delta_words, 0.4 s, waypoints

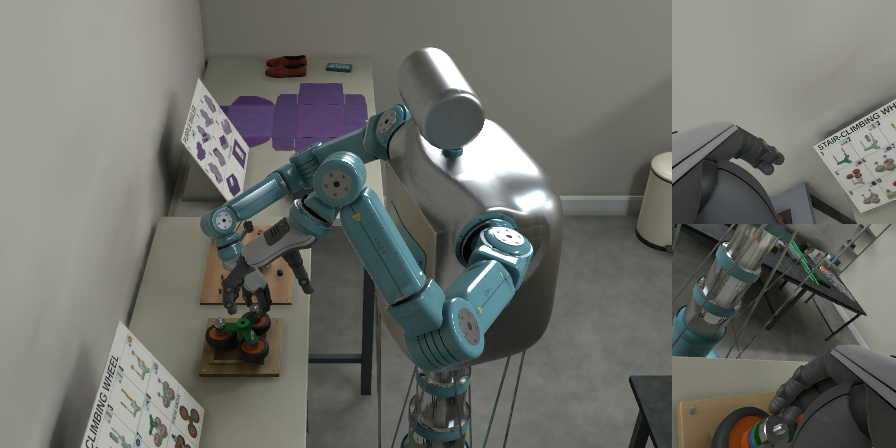R -185 1356 1584, 0 100 0, 66 0 -75, 28, tips 15 26 125, 24 68 125, 6 68 125. L -95 845 1016, 0 100 0, 96 0 29, 96, tips 15 12 123, 21 -106 124, 4 -106 125. Base. Camera 1437, 0 58 82, 100 0 0

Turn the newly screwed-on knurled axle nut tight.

R right 0 ccw 52 close 1t500500500i500500500m500499500 L right 0 tipaway 0 B500500500
